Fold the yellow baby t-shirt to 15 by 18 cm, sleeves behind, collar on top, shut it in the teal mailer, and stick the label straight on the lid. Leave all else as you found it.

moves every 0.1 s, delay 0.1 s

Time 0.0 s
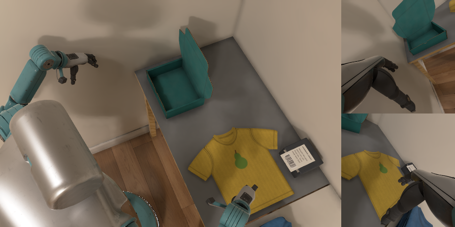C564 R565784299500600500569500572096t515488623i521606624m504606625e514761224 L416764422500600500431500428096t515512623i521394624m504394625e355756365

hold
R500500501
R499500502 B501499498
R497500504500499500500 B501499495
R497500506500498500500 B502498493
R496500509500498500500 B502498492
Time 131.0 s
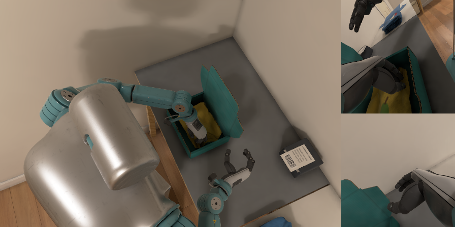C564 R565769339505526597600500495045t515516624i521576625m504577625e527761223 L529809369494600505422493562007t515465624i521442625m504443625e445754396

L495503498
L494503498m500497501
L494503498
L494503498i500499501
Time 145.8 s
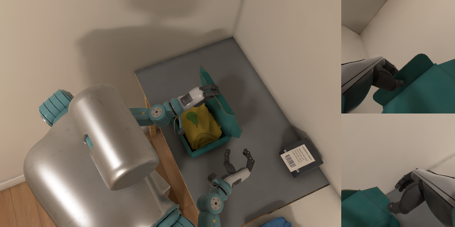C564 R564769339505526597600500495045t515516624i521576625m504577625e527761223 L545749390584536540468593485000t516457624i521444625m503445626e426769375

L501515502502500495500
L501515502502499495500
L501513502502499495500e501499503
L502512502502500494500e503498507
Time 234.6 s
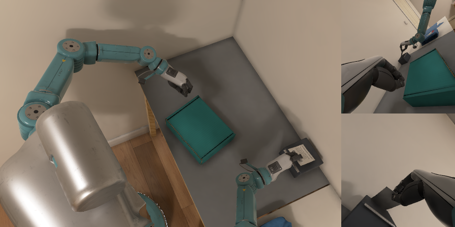C564 R622780339580547536543412519000t515540624i521551625m504553625e553743257 L518777406538591482418542539000t515459624i521449625m504451625e417719411

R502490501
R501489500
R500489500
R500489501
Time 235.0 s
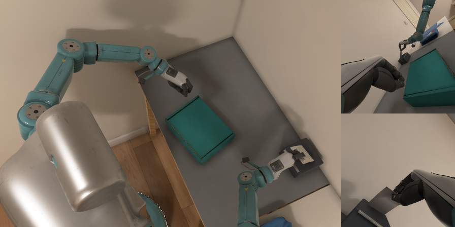C564 R622776339580547536543412519000t515540624i521551625m504553625e554742256 L518777406538591482418542539000t514459624i521449625m504451625e417719411

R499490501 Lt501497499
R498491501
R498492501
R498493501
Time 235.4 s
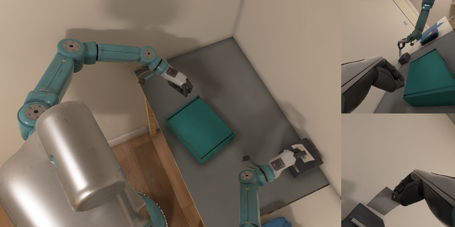C564 R622772340580547536543412519000t515540624i521551625m504553625e555740254 L518777406538591482418542539000t515459624i521449625m504451625e417719411

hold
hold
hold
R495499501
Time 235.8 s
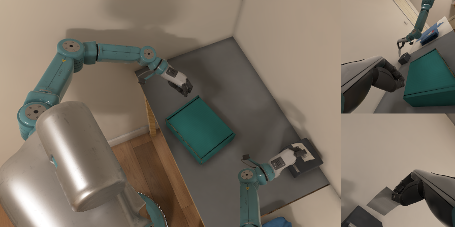C564 R621770340580547536543412519000t515540624i521551625m504553625e556740253 L518777406538591482418542539000t515459624i521449625m504451625e417719411

R489499501
R486498500500499500500
R485498501e501498496
R484498502501499500500
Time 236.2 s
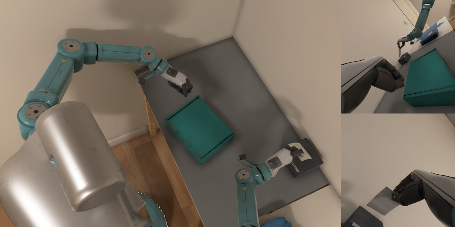C564 R618770340580547537543412519000t515540624i521551625m504553625e555740252 L518777406538591482418542539000t515459624i521449625m504451625e417719411

R482498502501499500500
R480498502500498501500
R479498503
R478498503501499500500
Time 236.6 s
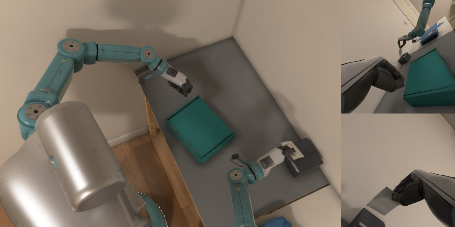C564 R610769341579547539543412520000t515540624i521551625m504553625e555740250 L518777406538591482418542539000t515459624i521449625m504451625e417719411

R477498504501498500500
R477498505
R476498505501498500500t503508497m500497498
R475499506501498500500e498503502
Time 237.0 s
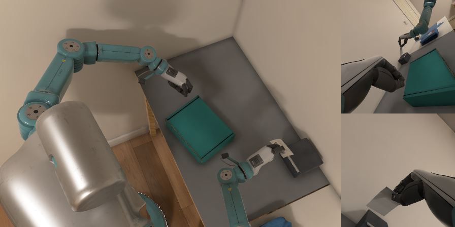C564 R600768343578547541543412520000t515540624i521551625m504553625e554742249 L518777406538591482418542539000t515459624i521449625m504451625e417719411

R474499506501498501500e498503504
R474499507
R474500508500498500500
R474500509500498500500
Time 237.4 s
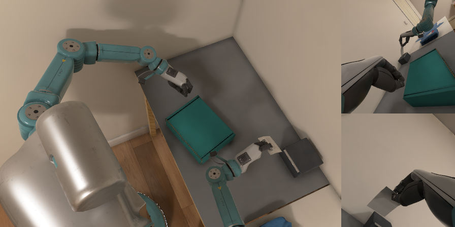C564 R589767345577547543543412520000t515540624i521551625m504553624e553744251 L518777406538591482418542539000t515459624i521449625m504451625e417719411

R473501509
R473501510501499500500
R473501511501498500500e493506512
R473501512e493505513
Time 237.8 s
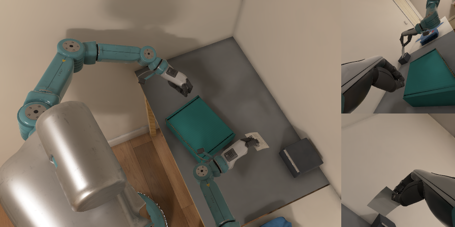C564 R577767350576547545543412520000t515540624i521551625m504553624e549748254 L518777406538591482418542539000t515459624i521449625m504451625e417719411

R474500512501498501500e492507513
R473502512e491509513
R473501512500498500500e490508514
R474501513t502508497m500499499e489507515
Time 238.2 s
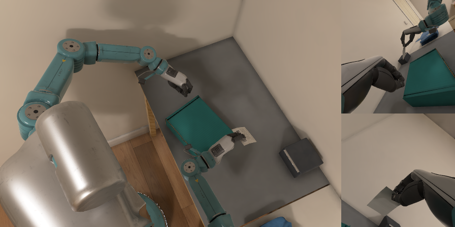C564 R566768355574547548543412521000t515540624i521551625m504553624e546751260 L518777406538591482418542539000t515459624i521449625m504451625e417719411

R475502513501499500500
R475502513501498501500
R476502513
R477502512500498500500
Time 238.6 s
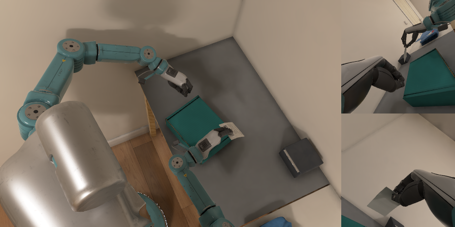C564 R554768361573547550543412521000t515540623i521550625m504553624e541754267 L518777406538591482418542539000t515459624i521449625m504451625e417719411

R478502512
R479502512501499500500e489503515
R480502511501499501500
R481502511
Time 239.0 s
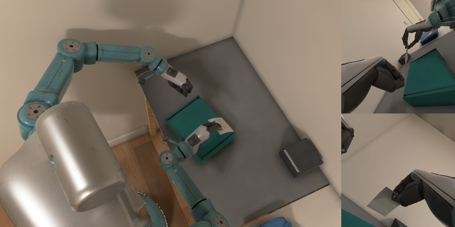C564 R545769366572547552542412521000t515540623i521550625m504553624e535756273 L518777406538591482418542539000t515459624i521449625m504451625e417719411

R482503511500499500500
R484505510500498500500
R485506509
R486507508
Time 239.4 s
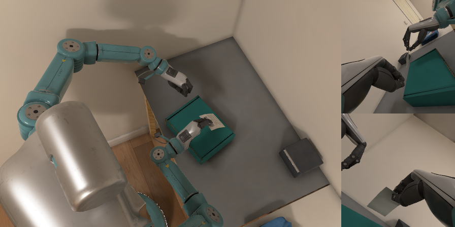C564 R537771371571547553542412522000t515540623i521550625m504553624e530758278 L518777406538591482418542539000t515459624i521449625m504451625e417719411

R487506508
R489505508
R490505507501499500500
hold
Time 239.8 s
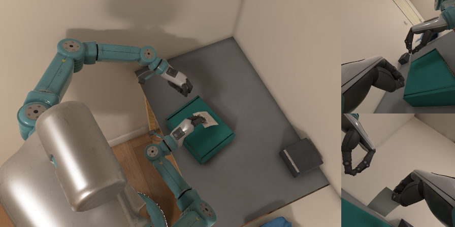C564 R532773374570547553542412522000t515540623i521550625m504553624e525759281 L518777406538591482418542539000t515459624i521449625m504451625e417719411

R498501501
hold
hold
R501501500
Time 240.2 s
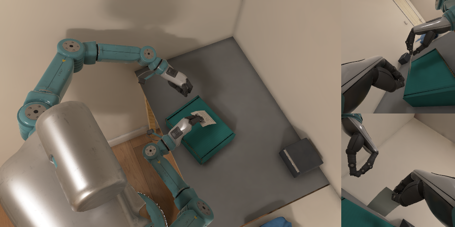C564 R530774375570547554542412521000t515540623i521550625m504553624e523759282 L518777406538591482418542539000t515459624i521449625m504451625e417719411

R501502500
R501503500
R501503501500499501500
R501503501
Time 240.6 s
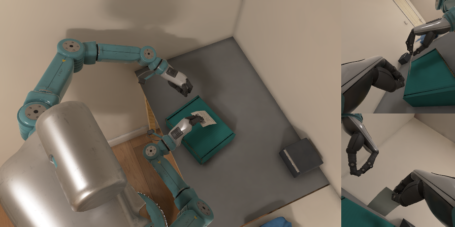C564 R530775375570547554542412521000t515540623i521550625m504553624e523760282 L518777406538591482418542539000t515459624i521449625m504451625e417719411

R502504500
R501504500e502498502
R501504500 L501500500
R501504500501499500500 L504500498500500501500
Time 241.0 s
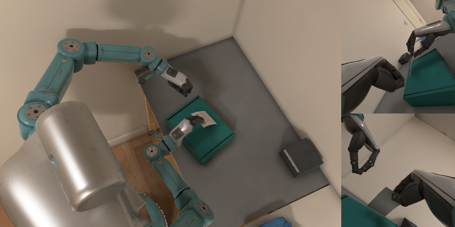C564 R531776375569547555543412522000t515540623i521550625m504553624e524759282 L518777406538591482418542539000t515459624i521449625m504451625e417719411

R500505500 L507500496501500502500
R500505500 L509500495501500502500e508500499
R500505500500500501500 L510500494501501502500e510501498
R499505499 L511501493501501503500e512500498
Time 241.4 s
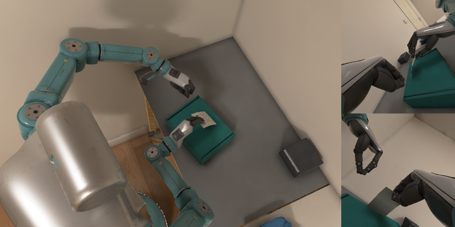C564 R531778376568547556543412521000t515540623i521550625m504553624e524759282 L521777404536592483417540539000t515459624i521449625m504451625e419718410

R498505498499500501500 L512501493502500503500e513498498
R496505497499500501500 L513501492502500504500e514499498
R496505497 L514501492502500504500i500502499e516497497
R496505497499500501500 L514503491502500504500
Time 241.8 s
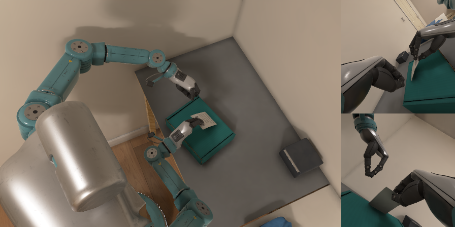C564 R530781375568548556544413522000t515540623i521550625m504553624e523760282 L526777401532594484416535541000t515459624i521449625m504451625e425718409

R496505497 L514503491502500504500
R496505497499500501500 L513503490502500504500
R497505497 L513503490502500504500
R497505498499500502500 L512504490502500504500
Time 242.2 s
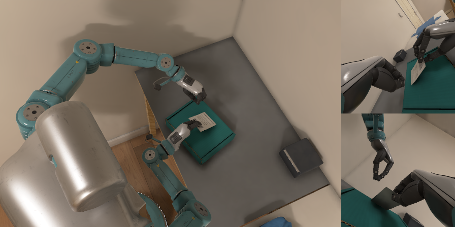C564 R528783373567550555545414523000t515540623i521550625m504553624e521761281 L531779397526596487414529542000t515459624i521449625m504451625e433716408

R498506498499500502500 L511505489502500504500
R498505499499500502500 L511504489502500504500
R498505499498500502500 L510505489502500503500
R498505499 L509506489501500503500
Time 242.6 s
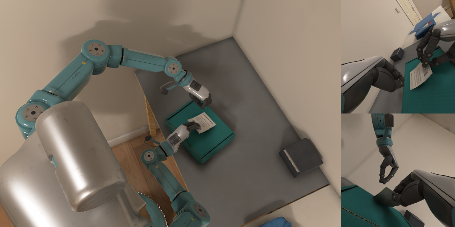C564 R527785373566552554547415524000t515540623i521550625m504553624e521762280 L536781393520597490412522542000t515459624i521449625m504451625e440714405

R498505499499500502500 L508508490501500503500
R499505499499500502500 L508508491502501502500e514498494
R499504499 L507508491502501502500
R499504499499500501500 L507508492501500502500
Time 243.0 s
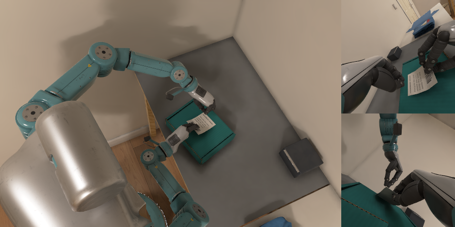C564 R527788372564555553549417526000t515540623i521550625m504553624e520762280 L539784389516598492412518544000t515459624i521449625m504451625e446714403

R499503499499500501500 L505508492501500502500
R499503499499500501500 L504507494501500502500
R500503500499500501500 L503506495
R500502500 L502504497500500501500
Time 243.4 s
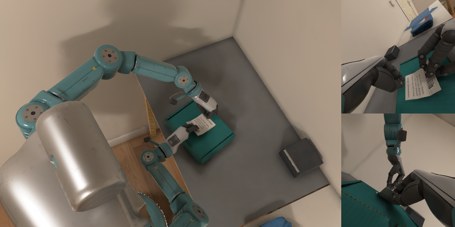C564 R526789372564556552551418527000t515540623i521550625m504553624e520763280 L542787386513599493411514544000t515459624i521449625m504451625e450714400

hold
Li500503499
Lt501497499i499503499
hold
L499502500
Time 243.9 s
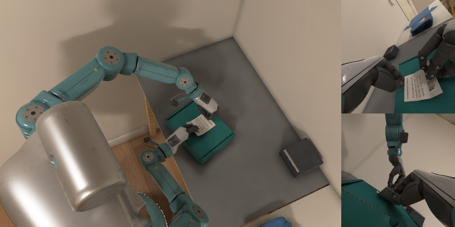C564 R526790372563557552551418527000t515540623i521550625m504553624e520763279 L542788385512599493411514544000t515459624i521449625m504451625e451715399

L499504499
L499505499i500503499
L500506499
L500507500
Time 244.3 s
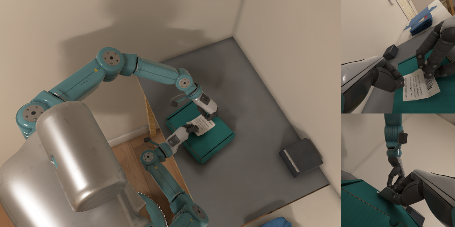C564 R526790372563557552551418527000t515540623i521550625m504553624e520763279 L542790385512599493411514544000t515459624i521449625m504451625e451716399

L499507499
L499507499
L499508499
Rt501508498i499492497m500499501 L499507500
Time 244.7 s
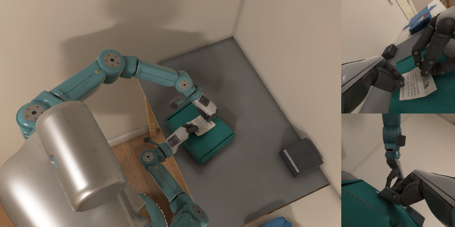C564 R526790372563557552551418527000t515540623i521550625m504553624e520763279 L542793384512599493411514544000t515459624i521449625m504451625e451718398

L499507500
L499506499
L499505499t501495499i500504499
L500506499t501490496i499508497m501503498
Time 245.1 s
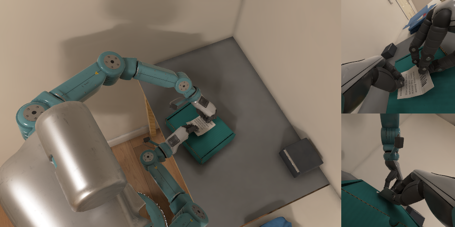C564 R526789372564557552551418527000t515540624i521550625m504553625e520763279 L541795384512599494411514544000t514459623i521449625m504451625e451720398

Rt502508497m500498499 Lt502486495i499510496m501504498
hold
Lt502488495
hold
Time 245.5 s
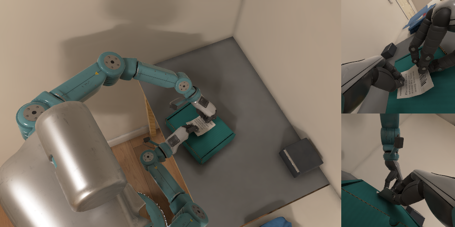C564 R526790372564557552551418527000t515540624i521550625m504553625e520763279 L541795384512599494411514544000t515457623i522450625m505451625e451720398

Li499508496m500503498
Lt501489495
hold
Rt501506498i500495498 Lt501490495i499507497
Rt500502499i500498499m500500499
Rt500499500i500501500m500501500
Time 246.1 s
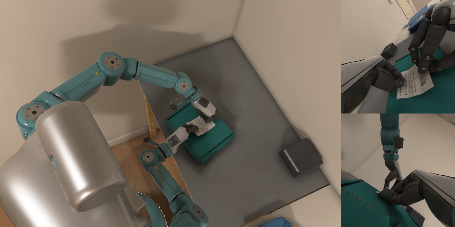C564 R526790372564557552551418527000t515540624i521550625m504553625e520763279 L541795384512599494411514544000t514457622i522450625m504452624e451720398

Rt500499500i500501500m500502500
Rt500498500i500502500m500502500 Lt501489496i499508497
Rt500497500i500503500m500503500
Rt500493500i500507500m500506500 Li498508497
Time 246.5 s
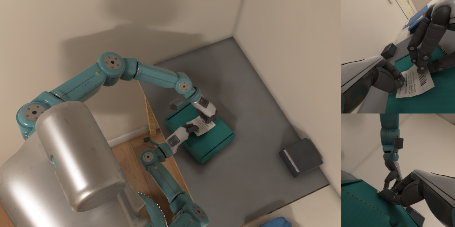C564 R526790372564557552551418527000t515538624i521552625m504555625e520763279 L541795384512599494411514544000t514457622i523450625m504452624e451720398

Rt501490500i500511500m500508500 Lt502488496
Rt501489500m500506501 Li497508496
Rt501492500 Li498509496
Rt501495500
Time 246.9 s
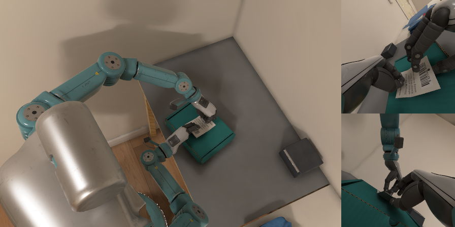C564 R526790372564557552551418527020t515527624i521562625m504563625e520763279 L541795384512599494411514544000t514457622i521450625m504452624e451720398

Lt502487496i499510496
hold
Rt501500501
R499500500t501501501
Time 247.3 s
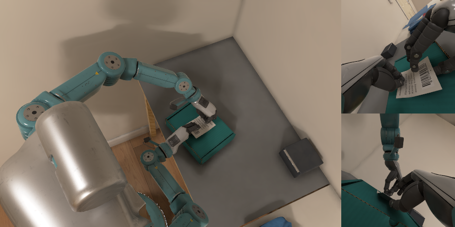C564 R526790372564557552551418527024t515524624i521563625m504563625e520763279 L541795384512599494411514544000t514456623i522450625m504451624e451720398

R498500499t501502501 Lm500504498
R497500498t502503500
R495500496t502503500
R494500495t500503500
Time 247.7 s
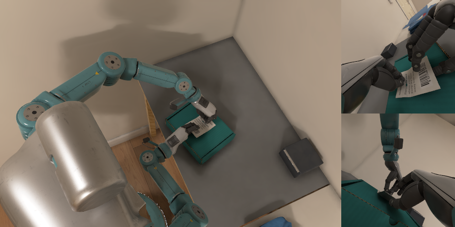C564 R525789371563557552551418527022t516526625i521563625m504563625e519763279 L541795384512599493411514544000t514456623i522450625m504451625e451720398

R495500495t499503500
R495500495 Lt502489495i498510496
R494500495 Li498509496
R493500494 Lt502490495m500503498
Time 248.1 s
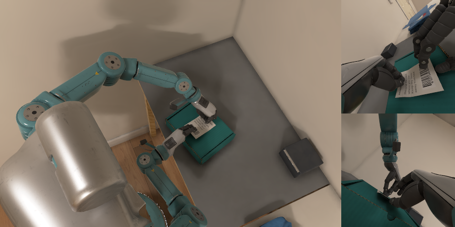C564 R522789369563557552551418527019t515530625i521563625m504563625e519764278 L541795384512599494411514544000t514456623i522450625m504451625e451720398

R493500494
R494500495 Li499510496
R494500495 Lt502489496
R495500495e501499499
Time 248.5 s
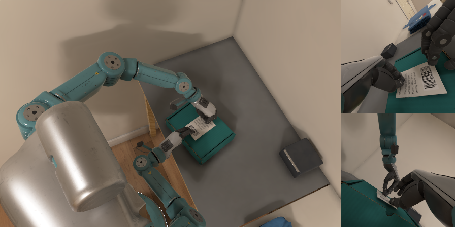C564 R519789366563557552551418527018t515530625i521563625m504563625e518765277 L541795384512599493411514544000t514456622i522450625m504451624e451720398

R496500496 Lt503488496i497510496m501504499
R497500498
R497501499
hold
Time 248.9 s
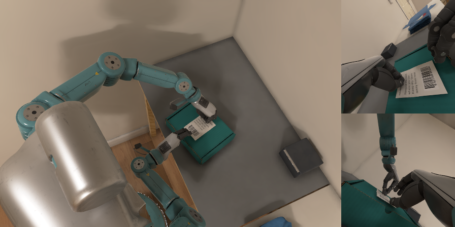C564 R517789365564557552551418527018t515530625i521563625m504563625e518765276 L541795384512599493411514544000t514456623i520449626m504452625e451720397

hold
R501500500
R501499500t500498500i500502500m500503500
R502497497499499502500t500493500i500508500m500508500
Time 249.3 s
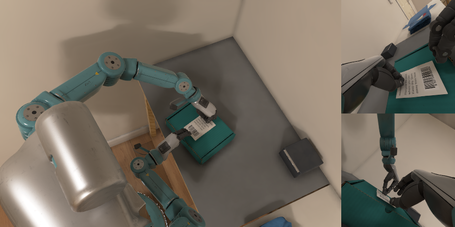C564 R517789365563557552551418527018t515530625i521563625m504563625e517765276 L541795384512599493411514544000t514456623i520449626m504452625e451720397

R504495494499499503500t500487500i500513500m500513500
R505494492500499504500t500483500i500517500m500515500
R505494492500498505500t500482500i500518500m500517500 L499503500
R505493491499498505500t500482500i500518500m500518500 L499500500
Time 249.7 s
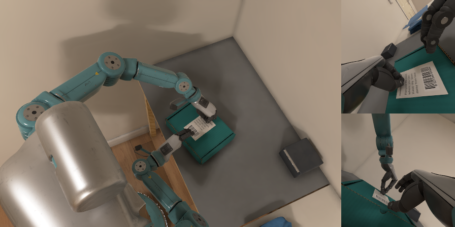C564 R518787362560560553554421529048t515516625i521579625m504578626e520765273 L541795384512599493411514544000t514456623i520449626m504452625e451720397

R506492490499498505500t500482500i500518500m500519500 L499497499
R506492488499498506500 L498494498500501500500
R506492488499498506500t500493499 L497493497500502500500
R506492488499498506500 L494495496500504500500
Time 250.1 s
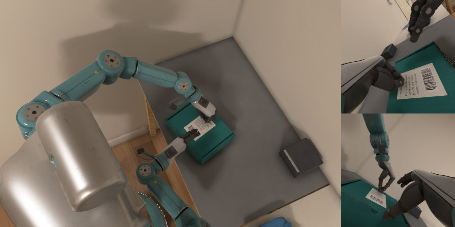C564 R521784357552566554560427532088t515496625i521599626m504598626e526764267 L541793384512599494412514545000t514456623i520449626m504451625e451719398

R507493488499498507500 L492496494500506500500
R507494488499498507500e514494487 L490498492500507500500e495497504
R507495487499498507500 L490500492500507500500e495498503
R507496487499498507500 L491502493500507500500e496502502
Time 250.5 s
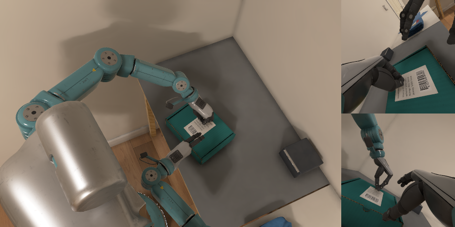C564 R523781352544572554566433535090t515495624i521600625m504599626e531762261 L537792381511599493416514552000t514456623i520449626m504451625e449717400

R507498488499498508500 L492503493499506500500t502495499i500506498m500501499e497504501
R509499489499498508500 L495505495499504500500t501500500i501502499m500499500
R511500489499498508500 L497506498t501500500
R515501490499497508500 L499508499t501500499
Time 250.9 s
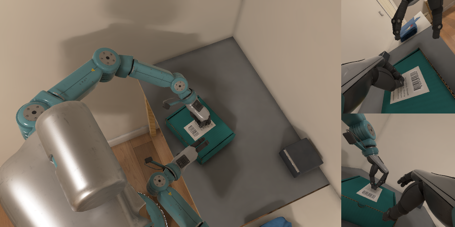C564 R526780347533577554572442538090t515495624i521600626m504599626e537759254 L534794378511599491420514558000t514457624i521449626m504450625e447719401

R518502491499497508500 L500508500
R521502492499497509500 L500505500
R522502493499497509500 Lt501497499i500503499m500501499
R524503495499498508500e518481484 Lt501491497i499507497m500503498
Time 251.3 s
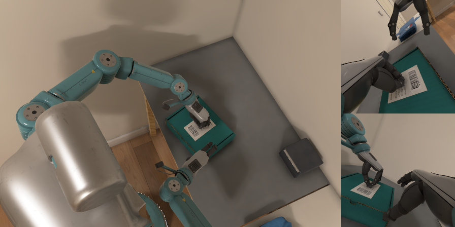C564 R534781343520581554577453542090t515495624i521600626m504599626e543754245 L534795378511599491420514558000t514458623i521449625m504450625e447720400

R524504496499498508500 Lt502487496i499510496m500504498
R525504497498497509500 L500500500
R524504498498497509500 L500497499
R523504499499497508500 L499494498500501500500i498510496
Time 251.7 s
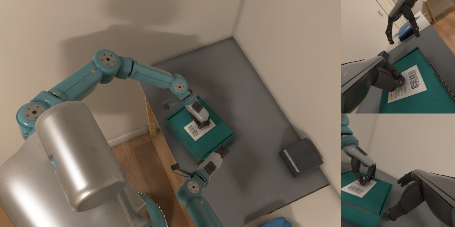C564 R543783341508584553581464546090t515495624i521600626m504599626e550746239 L534795378511599491420514558000t514455623i522450625m504451625e447720400

R520505500499497508500 L496493497500503500500t503489496m501504498
R517506501499498508500 L493494495500505500500
R515506502499498508500 L491496494500506500500
R513507503499497508500 L490498492500507500500
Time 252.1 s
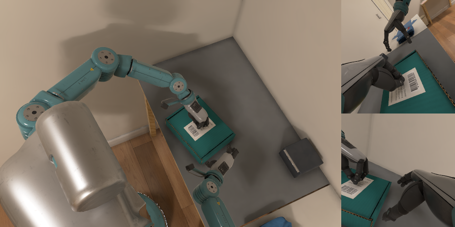C564 R551785341495585552583474550090t515495624i521600626m504599626e553740235 L532793377511599491423514562000t514455623i522450625m504451625e446719401

R511508504499497508500 L490500492500507500500
R510510504499498507500 L491502492500506500500
R509512504499498507500 L492503494500505500500t502496498i499506497m500502499
R507513504499498506500 L494505495500504500500t501501500i499502499m499500500
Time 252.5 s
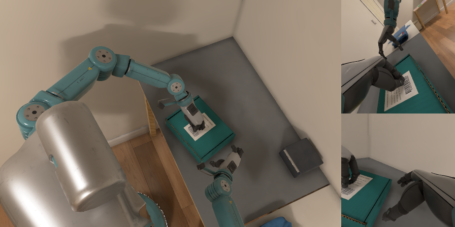C564 R555789343484585550583485553090t515495624i521600626m504599626e555737235 L528793373510599490429514569000t514456623i522449625m504451625e444719402

R507514504499498506500 L497506497
R506515504499498506500 L499508499500501500500t501500500i500502500
R505515504499498506500 L500508500
R504514504499499505500e503498508 L500505500
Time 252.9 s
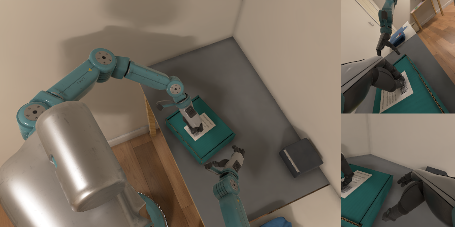C564 R558795345474584548582493556090t515495624i521600626m504599626e556737237 L526795372510599490432514572000t514457623i522448626m503450625e443721402

R505513504499499504500 Lt501495498i499506497m501502499
R504513504499499504500 Lt501489495i499509496m501504498
R503511503500499504500 Li499509496
R502506502500499502500
